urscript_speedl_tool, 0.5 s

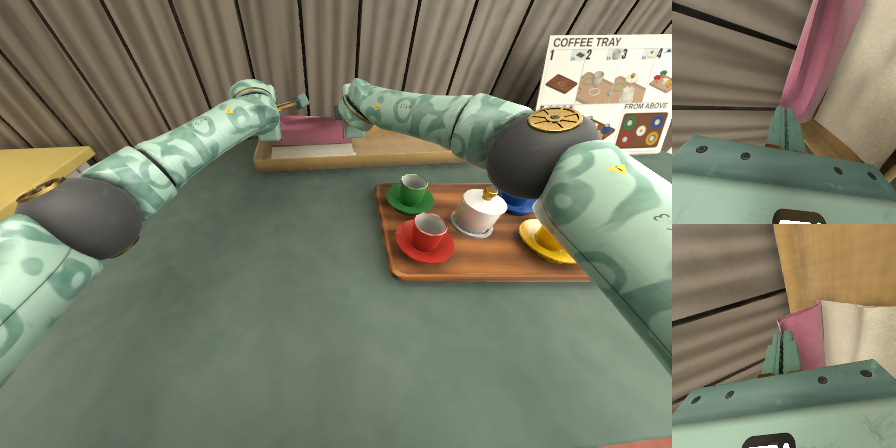R 31 239 644, -10 43 90, 5 90 -43, 2. L -163 236 622, -7 42 90, 6 91 -42, 2. Base. Head -6 46. Camera 342, 0 72 70, 100 0 0

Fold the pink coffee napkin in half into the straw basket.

speedl(in_tool([-0.001, 0.024, -0.016, -0.13, 0.01, 0.00]), a=5) # right
rq_move(247) # right
speedl(in_tool([-0.002, 0.022, -0.015, -0.13, -0.01, 0.01]), a=5) # left
rq_move(247) # left
set_base([0.000, 0.000, 0.000])
set_head([0.00, 0.00])
